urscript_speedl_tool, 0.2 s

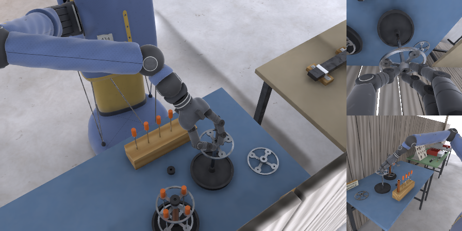R 128 997 636, 58 77 -26, 63 -22 74, 12, tips 0 -22 176, 15 21 178, -15 4 176. Base. Camera 1214, -1 80 60, 100 1 0

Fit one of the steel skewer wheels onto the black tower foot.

speedl(in_tool([0.012, -0.004, 0.021, 0.00, 0.00, 0.00]), a=5)
rq_move(255)
set_thumb([0.000, 0.000, 0.000])
set_index([0.000, 0.000, 0.000])
set_middle([0.000, 0.000, 0.000])
set_base([0.000, 0.000, 0.00])
